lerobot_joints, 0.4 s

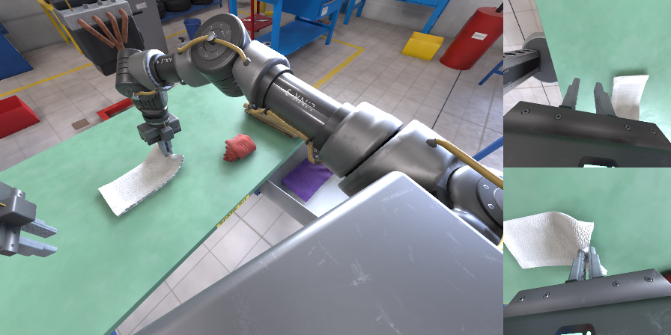R joints 99 -9 -124 50 -60 35 -43, 631 -3 865, -5 15 -99, 32 -94 -15, 7. L joints 133 35 -120 137 -63 21 -83, 386 240 1001, 0 0 -100, 100 0 0, 28. Torso joints 678. Base. Head -30 54. Camera 113 -37 1364, 51 -29 -81, -50 -87 0
{"right_j1.pos": 98.8, "right_j2.pos": -8.5, "right_j3.pos": -123.9, "right_j4.pos": 49.8, "right_j5.pos": -59.8, "right_j6.pos": 34.9, "right_j7.pos": -43.3, "right_grip.pos": 6, "left_j1.pos": 132.5, "left_j2.pos": 35.2, "left_j3.pos": -120.5, "left_j4.pos": 136.8, "left_j5.pos": -62.8, "left_j6.pos": 20.6, "left_j7.pos": -83.0, "left_grip.pos": 25, "t1.pos": 677.5, "forward.pos": 0.0, "left.pos": 0.0, "turn_left.pos": 0.0, "pan.pos": -30.1, "tilt.pos": 54.0}

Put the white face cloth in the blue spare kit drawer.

{"right_j1.pos": 103.6, "right_j2.pos": -6.3, "right_j3.pos": -120.1, "right_j4.pos": 53.9, "right_j5.pos": -62.3, "right_j6.pos": 36.8, "right_j7.pos": -42.2, "right_grip.pos": 4, "left_j1.pos": 132.5, "left_j2.pos": 35.3, "left_j3.pos": -120.5, "left_j4.pos": 136.8, "left_j5.pos": -62.8, "left_j6.pos": 20.5, "left_j7.pos": -83.0, "left_grip.pos": 25, "t1.pos": 677.5, "forward.pos": 0.0, "left.pos": 0.0, "turn_left.pos": 0.0, "pan.pos": -30.1, "tilt.pos": 54.0}
